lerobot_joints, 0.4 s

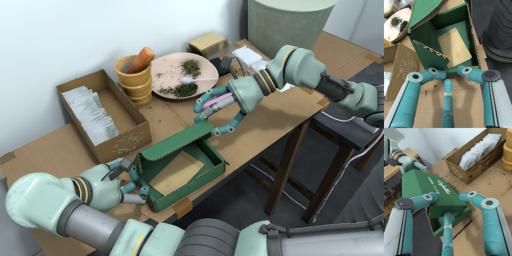R joints 39 -5 -42 89 60 -71 150, 548 207 130, 38 79 -48, 37 -60 -71, 50, tips 0 -33 147, 29 17 146, -29 17 147. L joints 47 38 1 42 122 -136 46, 547 412 61, 14 -72 -67, -97 -22 3, 20, tips 0 28 144, 11 -7 141, -12 -7 141. Torso joints 326. Base. Camera 179 539 619, 54 -43 -72, -64 -77 -2
{"right_j1.pos": 39.3, "right_j2.pos": -4.8, "right_j3.pos": -41.6, "right_j4.pos": 89.4, "right_j5.pos": 59.8, "right_j6.pos": -71.3, "right_j7.pos": 149.6, "right_grip.pos": 36, "right_thumb_x.pos": 0.0, "right_thumb_y.pos": -32.9, "right_thumb_z.pos": 146.7, "right_index_x.pos": 29.0, "right_index_y.pos": 16.9, "right_index_z.pos": 146.3, "right_middle_x.pos": -28.8, "right_middle_y.pos": 16.5, "right_middle_z.pos": 146.8, "left_j1.pos": 47.4, "left_j2.pos": 38.0, "left_j3.pos": 1.2, "left_j4.pos": 42.4, "left_j5.pos": 122.2, "left_j6.pos": -135.6, "left_j7.pos": 46.5, "left_grip.pos": 14, "left_thumb_x.pos": 0.0, "left_thumb_y.pos": 28.1, "left_thumb_z.pos": 144.2, "left_index_x.pos": 10.7, "left_index_y.pos": -6.9, "left_index_z.pos": 140.8, "left_middle_x.pos": -12.0, "left_middle_y.pos": -6.6, "left_middle_z.pos": 141.4, "t1.pos": 326.2, "forward.pos": 0.0, "left.pos": 0.0, "turn_left.pos": 0.0}

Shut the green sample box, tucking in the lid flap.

{"right_j1.pos": 38.4, "right_j2.pos": -3.1, "right_j3.pos": -43.6, "right_j4.pos": 89.2, "right_j5.pos": 61.9, "right_j6.pos": -66.2, "right_j7.pos": 138.7, "right_grip.pos": 36, "right_thumb_x.pos": 0.0, "right_thumb_y.pos": -33.1, "right_thumb_z.pos": 145.7, "right_index_x.pos": 29.1, "right_index_y.pos": 17.1, "right_index_z.pos": 146.3, "right_middle_x.pos": -29.3, "right_middle_y.pos": 15.3, "right_middle_z.pos": 147.1, "left_j1.pos": 54.7, "left_j2.pos": 36.5, "left_j3.pos": -2.5, "left_j4.pos": 28.5, "left_j5.pos": 117.3, "left_j6.pos": -137.1, "left_j7.pos": 43.9, "left_grip.pos": 30, "left_thumb_x.pos": 0.0, "left_thumb_y.pos": 30.1, "left_thumb_z.pos": 146.5, "left_index_x.pos": 25.7, "left_index_y.pos": -15.3, "left_index_z.pos": 146.6, "left_middle_x.pos": -26.0, "left_middle_y.pos": -14.8, "left_middle_z.pos": 146.5, "t1.pos": 325.8, "forward.pos": 0.0, "left.pos": -0.1, "turn_left.pos": 0.0}
